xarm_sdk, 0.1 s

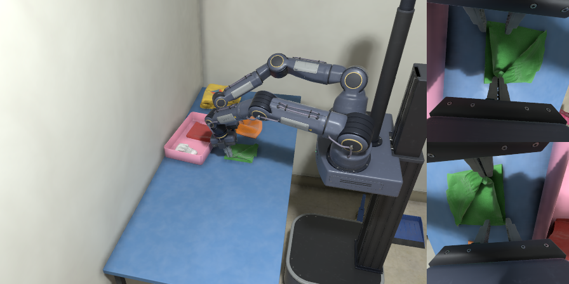R 584 -111 29, -26 7 -96, 96 3 -26, 34. L 567 -3 28, -27 -12 -95, -96 -3 28, 2. Base. Camera 223 1352 1159, 24 -76 -60, -96 -27 -3
right.set_servo_cartesian([584.1, -110.9, 28.8, -164.7, -4.4, 90.8])
right.set_gripper_position(263)
left.set_servo_cartesian([566.6, -2.8, 28.4, 163.9, -6.2, -86.3])
left.set_gripper_position(12)
base.move(0.0, 0.0, 0.0)

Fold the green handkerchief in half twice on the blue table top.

right.set_servo_cartesian([585.7, -111.9, 37.9, -165.3, -4.3, 90.9])
right.set_gripper_position(286)
left.set_servo_cartesian([566.5, -2.8, 28.5, 163.8, -6.2, -86.3])
left.set_gripper_position(0)
